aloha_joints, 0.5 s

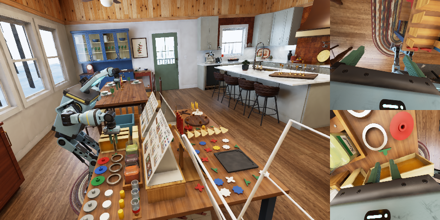R joints 143 68 -113 70 -82 91 -90, 520 -583 116, -1 -1 -100, -100 0 1, 26. L joints 31 124 26 111 131 -98 32, 364 380 322, 0 0 -100, 0 -100 0, 110. Torso joints 358. Base. Camera 917 -1720 763, 0 94 -35, 100 -3 -6
[0.547, 2.164, 0.449, 1.942, 2.295, -1.715, 0.562, 1.00, 2.493, 1.190, -1.972, 1.217, -1.434, 1.595, -1.574, 0.24, 0.358, 0.000, 0.000, 0.000]

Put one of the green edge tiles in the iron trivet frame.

[0.544, 2.162, 0.446, 1.945, 2.292, -1.711, 0.563, 1.00, 2.336, 1.206, -2.018, 1.246, -1.416, 1.387, -1.564, 0.24, 0.360, 0.000, 0.000, 0.000]
